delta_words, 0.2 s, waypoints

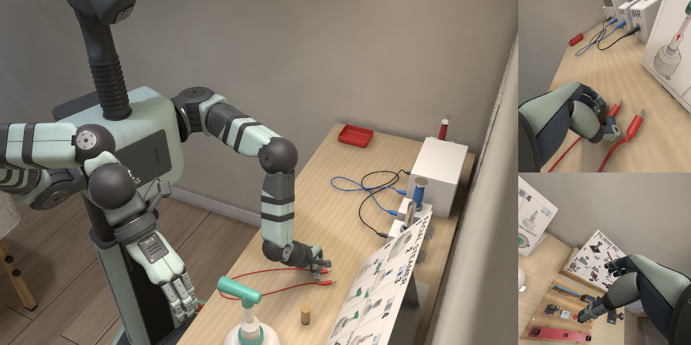R -165 623 493, 0 100 0, 69 0 -72, 81, tips 13 -10 103, 18 89 104, 3 90 105, -11 90 102. L 134 1060 902, 32 95 -7, -24 0 -97, 13, tips 14 -21 90, 14 -57 92, 5 -37 62, -9 -34 55. Base. Camera 1073, -2 61 79, 100 4 0

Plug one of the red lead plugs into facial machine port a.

R right 0 L right 2 down 13 away 1 tipaway 0 open 1t500500501i500500500m500500500r500500500 B500500500
